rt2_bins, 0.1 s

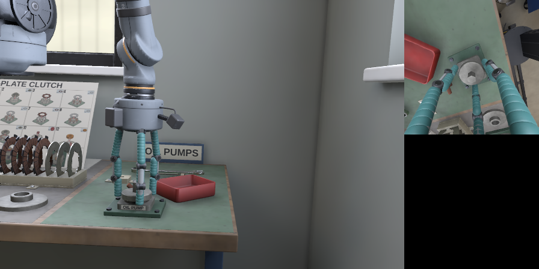R 471 -231 899, 0 1 -100, -95 -31 0, 70. Base. Camera -308 -371 1129, 99 1 -13, 1 -100 4

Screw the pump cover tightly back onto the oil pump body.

0 128 128 128 128 128 128 195 128 128 128
